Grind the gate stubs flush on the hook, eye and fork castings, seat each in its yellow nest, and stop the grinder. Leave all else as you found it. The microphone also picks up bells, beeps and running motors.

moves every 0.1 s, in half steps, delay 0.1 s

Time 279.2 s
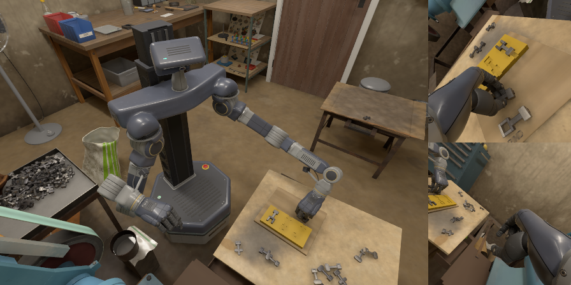C542 R469674345543588483582453467010t515529624i515565626m507544574r490540566l479540559e409710389 L601735391504600503580495560005t515462624i523443625m506443625r490460559l480462554e577681463

hold
hold
hold
R500498502 L498474502
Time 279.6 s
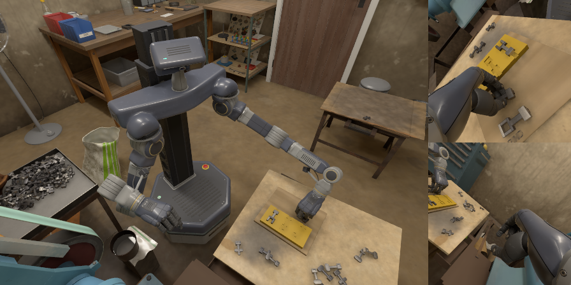C542 R469674345543588483582453467010t515529624i515565626m507544574r490540566l479540559e409710389 L601735391504600503580495560005t515462624i523443625m506443625r490460559l480462554e577681463

R502498502 L495444507500498500500
L487418515500488498500e516496542
L474410525500478500500
L463424521500472502500
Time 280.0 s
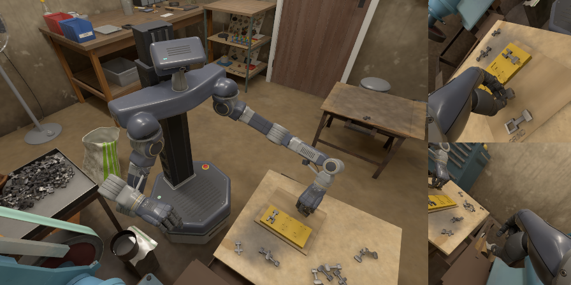C542 R470674345543588483582453467010t515529624i515565626m507544574r490540566l479540559e409710389 L599722394505600504576494565005t515462624i523443625m506442626r490460559l480462554e579680468

L460446512500468502500
L459464500500464500500
L460476492500462500500
L457484488500462500500
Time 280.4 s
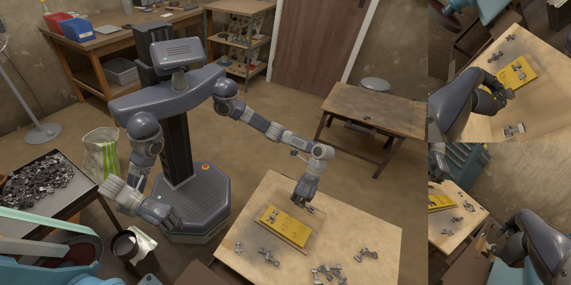C542 R469674345543588483582453467010t515529624i515565626m507544574r490540566l479540559e409710389 L591712396504600504560494580005t515462624i523443625m506442626r490460559l480462554e578685477

L455488486500464500500
L455488486498464500500
L455488488498462502500e489516506
L457488488500462502500
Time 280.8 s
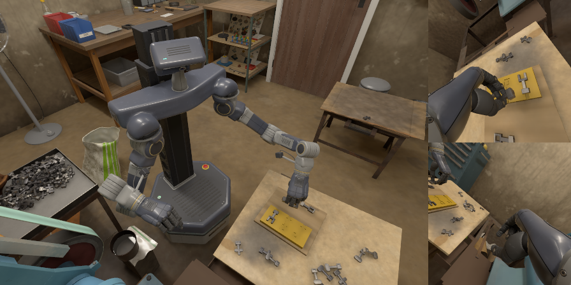C542 R469674345543588483582453467010t515529624i515565626m507544574r490540566l479540559e409710389 L580709392502600505532495594005t515462624i523443625m506442626r490460559l480462554e575690479

L457488486500464500500
L454486485500464500500
L455488486500462500500
L459488488503464504500
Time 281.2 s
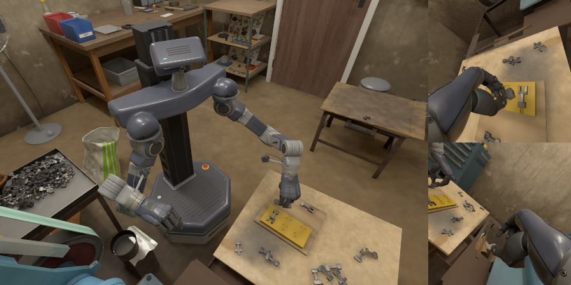C542 R469674345543588483582453467010t515529624i515565626m507544574r490540566l479540559e409710389 L571707389500600505505495600005t515462624i523443625m506442626r490460559l480462554e573693479

L461488487506466509500
L465490487509470515500
L467490488512472518500
L469490490512472520500
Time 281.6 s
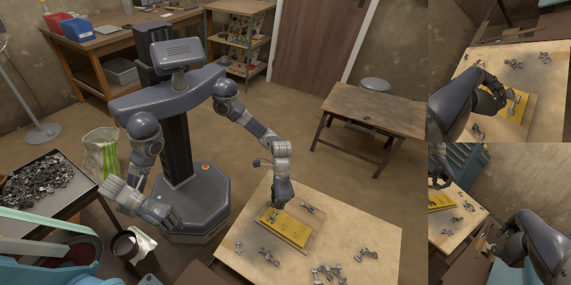C542 R469674345543588483582453467010t515529624i515565626m507544574r490540566l479540559e409710389 L563705386493599509484490598005t515462624i523443625m506442626r490460559l480462554e571693473

L469490490512472520500
L469490488512470520500
L469490488512470520500
L469492490512472520500e497490472
